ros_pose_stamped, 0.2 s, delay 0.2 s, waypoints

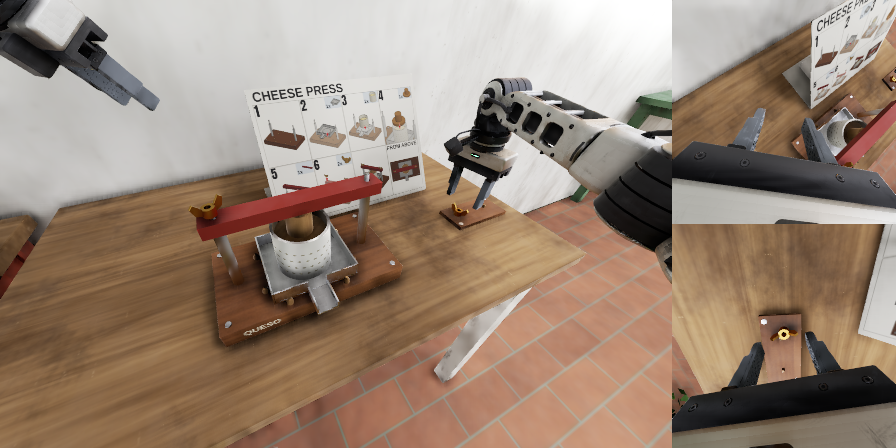R 626 -239 64, 0 0 -100, 77 64 0, 58. L 481 337 296, 55 -19 -82, -32 -95 0, 52. Base. Head 6 41. Camera 124 9 392, 75 8 -66, 10 -99 0
right_pose: {position: {x: 0.6264, y: -0.2394, z: 0.0642}, orientation: {x: 0.422, y: 0.907, z: -0.001, w: 0.000}}
right_gripper: {position: 0.0583}
left_pose: {position: {x: 0.4809, y: 0.3373, z: 0.2959}, orientation: {x: 0.940, y: -0.155, z: 0.300, w: 0.051}}
left_gripper: {position: 0.0522}
base: {forward: 0.0000, left: 0.0000, turn_left: 0.000}
head: {pan: 0.101, tilt: 0.716}

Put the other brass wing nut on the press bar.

right_pose: {position: {x: 0.6271, y: -0.2393, z: 0.0375}, orientation: {x: 0.426, y: 0.905, z: 0.000, w: -0.004}}
left_pose: {position: {x: 0.4811, y: 0.3378, z: 0.2960}, orientation: {x: 0.940, y: -0.155, z: 0.300, w: 0.051}}
base: {forward: -0.0001, left: 0.0000, turn_left: 0.000}
